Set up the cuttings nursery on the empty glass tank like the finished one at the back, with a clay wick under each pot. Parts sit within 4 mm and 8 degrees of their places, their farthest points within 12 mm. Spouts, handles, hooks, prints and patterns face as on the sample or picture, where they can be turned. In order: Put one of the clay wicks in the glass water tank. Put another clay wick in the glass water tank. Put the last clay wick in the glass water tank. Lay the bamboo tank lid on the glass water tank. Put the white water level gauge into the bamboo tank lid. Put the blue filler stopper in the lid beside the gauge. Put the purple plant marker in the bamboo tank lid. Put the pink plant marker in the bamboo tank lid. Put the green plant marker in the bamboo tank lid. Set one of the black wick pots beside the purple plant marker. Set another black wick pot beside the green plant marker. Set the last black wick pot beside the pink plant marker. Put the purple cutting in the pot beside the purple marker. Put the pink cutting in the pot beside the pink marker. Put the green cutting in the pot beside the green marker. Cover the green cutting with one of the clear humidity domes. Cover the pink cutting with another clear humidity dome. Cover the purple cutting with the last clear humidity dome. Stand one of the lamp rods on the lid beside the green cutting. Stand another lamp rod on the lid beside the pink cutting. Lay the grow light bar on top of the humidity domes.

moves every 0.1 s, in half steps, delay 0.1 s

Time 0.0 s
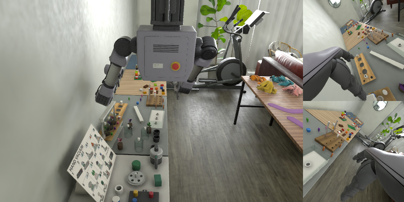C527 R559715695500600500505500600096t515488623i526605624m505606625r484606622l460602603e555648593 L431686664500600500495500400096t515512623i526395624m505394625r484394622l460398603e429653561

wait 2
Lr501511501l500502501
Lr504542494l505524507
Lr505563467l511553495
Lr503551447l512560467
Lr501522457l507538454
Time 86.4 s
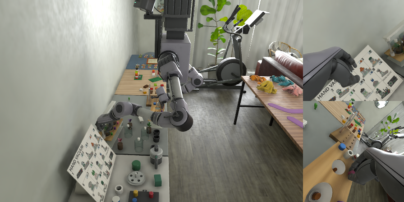C527 R527746699513599500512499599007t515534625i521557626m505556625r488543555l472540551e589662656 L433689525484599505594517470023t515472624i522434625m505434625r489460566l473462560e537641478

hold
R500500500
hold
hold
hold
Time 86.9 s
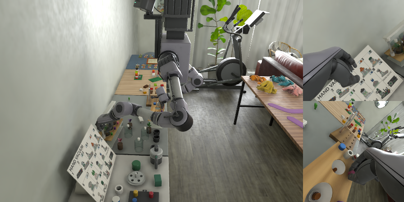C527 R527746699513599500512499599007t515534625i521557626m505556625r488543555l472540551e589662656 L433689525484599505594517470023t515472624i522434625m505434625r489460566l473462560e537641478

Rt502511497i499491497m500498499
Rt500503499i500498499m500499499
Rt500499500i500501500m500501500
hold
Ri500501500m500501500
Rt500499500i500501500m500501500
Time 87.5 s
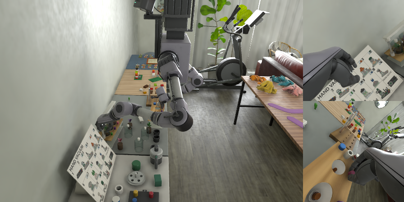C527 R527746699513599500512499599011t515532625i521558627m505558625r488543555l472540551e589662656 L433689525484599505594517470023t515472624i522434625m505434625r489460566l473462560e537641478

Rt500497500i500503500m500504500
Rt501494499i501508499m500507500r500499503l500499503
Rt500497499i501505499m500505500r500499505l500499504
Rt500500499m500502500r500499505l500499504
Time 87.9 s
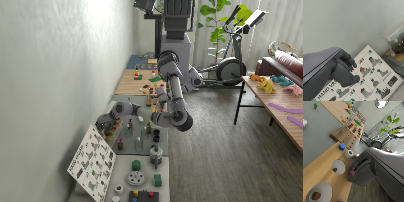C527 R527746699513599500512499599019t515529625i522563626m505563625r488542557l472540553e589662656 L433689525484599505594517470023t515472624i522434625m505434625r489460566l473462560e537641478

R500496500t500501500m500501500r500499505l500499504
R498480502t500499500i500502500m500503500r500499505l500499504
R491462509502496500500r500499504l500499503
R465454531508486501500r500499503l500499502
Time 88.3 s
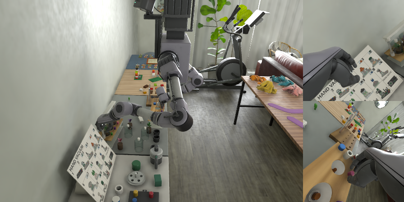C527 R527743700513599500512499599022t515528624i522565625m505565625r489541564l473539558e590661657 L433689525484599505594517470023t515472624i522434625m505434625r489460566l473462560e537641478

R438458553514478500500
R417482571518472501500
R408506577520468499500
R407516579520466499500
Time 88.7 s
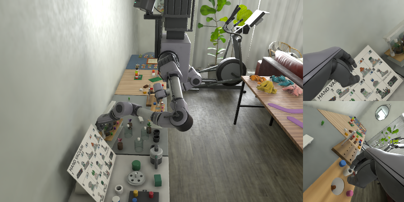C527 R513737712512599513494488599024t515527624i522566626m505567625r489540566l473538559e583667670 L433689525484599505594517470023t515472624i522434625m505434625r489460566l473462560e537641478

R405518579518466501500
R407518581512468498500
R407518583508468497500
R407518581505468497500
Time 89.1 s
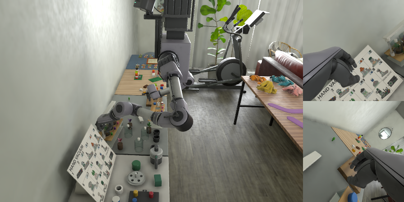C527 R489741733508596527467477591024t515527624i522566626m505567625r489540566l473538559e570672686 L433689525484599505594517470023t515472624i522434625m505434625r489460566l473462560e537641478

R409518582501470494500
R407516583495470493500
R405516583491470491500
R407518583488472488500
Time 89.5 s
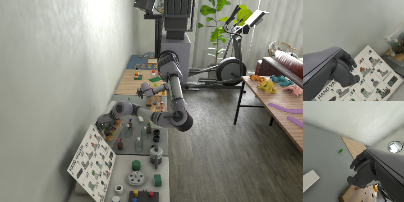C527 R472745749507596527448480583024t515527624i522566626m505567625r489540566l473538559e554674701 L433689525484599505594517470023t515472624i522434625m505434625r489460566l473462560e537641478

R405518583484474487500
R407516581484474487500
R412518578485476490500
R440524554491482493500
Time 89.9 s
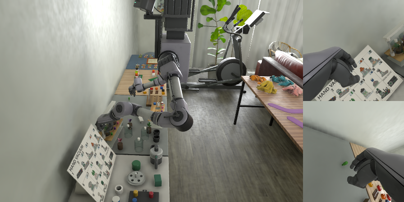C527 R452748767512598518431495573024t515527624i522566626m505567625r489540566l473538559e529673709 L433689525484599505594517470023t515472624i522434625m505434625r489460566l473462560e537641478

R468530528495490495500
R489524506
R496512497
R500504498
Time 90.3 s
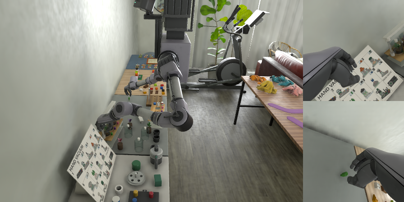C527 R445753773514598515427500568024t515527624i522566626m505567625r489540566l473538559e518673708 L433689525484599505594517470023t515472624i522434625m505434625r489460566l473462560e537641478

hold
hold
hold
R500514500
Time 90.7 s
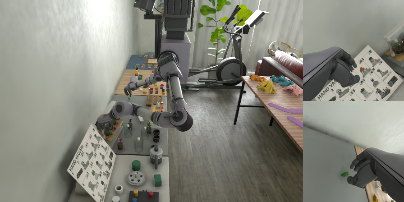C527 R445754773514598515427500568024t515527624i522566626m505567625r489540566l473538559e518673708 L433689525484599505594517470023t515472624i522434625m505434625r489460566l473462560e537641478

R498528500500498500500
R498534500
R500534502500500500500t500502500i500498500m500498500
R500522500t500505500i499494500m500495500
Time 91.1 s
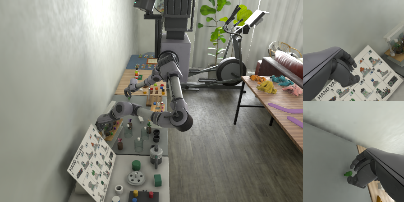C527 R445760773514598515426500568024t515528624i522566626m505566625r489540566l473538559e511673705 L433689525484599505594517470023t515472624i522434625m505434625r489460566l473462560e537641478

R500510498m500495500
Rt500504500i499494500m500495500
Rt500504500i499494500m500495500
Rt500504500i499494500m500495500
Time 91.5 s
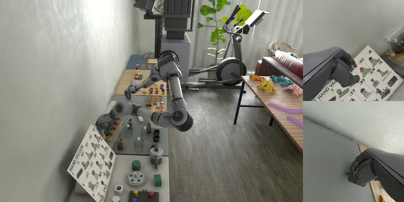C527 R445761773514598515426500568011t515533625i521559626m505559626r489540566l473538559e510673705 L433689525484599505594517470023t515472624i522434625m505434625r489460566l473462560e537641478

Rt500499500i500498499m500495500
R500498500m500494500
R500494500m500494500
R500476502t501505499i500498499m500499499
